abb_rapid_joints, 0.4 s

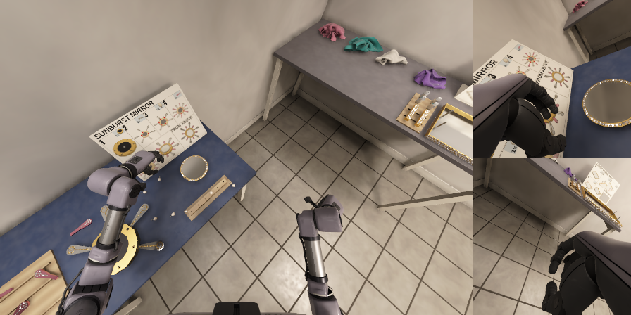R joints -23 6 120 -26 -79 61, 316 -382 40, 0 0 -100, 55 -83 0, 4, tips 15 33 108, 22 60 110, 5 43 74, -11 40 66, -27 38 60. L joints -6 33 121 33 -65 3, 473 345 134, 14 -4 -99, -96 25 -14, 34, tips 15 -22 124, 23 -71 125, 5 -71 125, -11 -40 66, -27 -38 59. Torso joints 634. Base. Head 0 66. Camera 220 -1 787, 41 0 -91, 0 -100 0
T_ROB_R: MoveAbsJ [-22.6,6.4,120.2,-26.0,-78.8,60.9], vmax, fine, tool0;
T_ROB_R: g_MoveTo 3.9;
T_ROB_R: Set_thumb [15.4,33.0,108.2];
T_ROB_R: Set_index [22.1,60.4,109.5];
T_ROB_R: Set_middle [5.0,43.5,74.4];
T_ROB_R: Set_ring [-11.3,40.2,66.3];
T_ROB_R: Set_little [-27.1,37.8,59.8];
T_ROB_L: MoveAbsJ [-5.9,32.7,121.2,33.0,-65.3,2.6], vmax, fine, tool0;
T_ROB_L: g_MoveTo 34.3;
T_ROB_L: Set_thumb [14.7,-22.0,124.0];
T_ROB_L: Set_index [22.6,-71.2,125.4];
T_ROB_L: Set_middle [5.0,-71.5,124.9];
T_ROB_L: Set_ring [-11.3,-39.7,65.6];
T_ROB_L: Set_little [-27.0,-37.6,59.4];
Set_torso [634.1];
Set_base [0.0,0.0,0.0];
Set_head [0.0,65.9];

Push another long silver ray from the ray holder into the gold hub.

T_ROB_R: MoveAbsJ [-22.7,6.8,120.2,-25.8,-78.8,61.1], vmax, fine, tool0;
T_ROB_R: g_MoveTo 3.6;
T_ROB_R: Set_thumb [15.3,32.9,108.2];
T_ROB_R: Set_index [22.0,60.5,109.6];
T_ROB_R: Set_middle [5.0,43.5,74.8];
T_ROB_R: Set_ring [-11.3,40.2,66.6];
T_ROB_R: Set_little [-27.1,37.1,59.2];
T_ROB_L: MoveAbsJ [-5.8,32.2,121.2,32.8,-65.4,2.4], vmax, fine, tool0;
T_ROB_L: g_MoveTo 34.4;
T_ROB_L: Set_thumb [14.8,-22.0,124.0];
T_ROB_L: Set_index [23.1,-70.8,125.4];
T_ROB_L: Set_ring [-11.5,-40.4,65.0];
T_ROB_L: Set_little [-27.5,-38.4,58.7];
Set_base [-57.8,65.2,8.1];
